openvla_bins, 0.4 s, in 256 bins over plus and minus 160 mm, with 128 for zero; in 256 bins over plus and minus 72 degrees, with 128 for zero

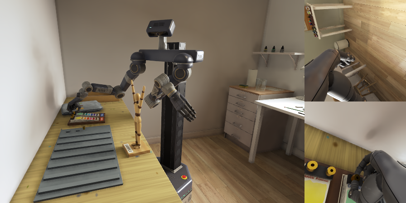R -602 92 1422, -1 96 27, -100 -2 4, 3, tips 17 34 106, 18 60 108, 7 44 63, -10 41 57, -22 41 52. L 200 67 1051, 69 55 47, -14 -54 83, 96, tips 15 12 123, 21 -106 124, 4 -106 125, -13 -107 122, -28 -104 102. Base. Camera 533, 1 -96 -27

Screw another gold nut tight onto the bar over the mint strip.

128 128 127 127 190 146 0 127 125 129 127 131 129 128 128 128 128 128 128 128 128 128 128 128 128 128 128 128 255 128 128 128 128 128 128 128 128 128 128 128 128 128 128 128 128 128 128
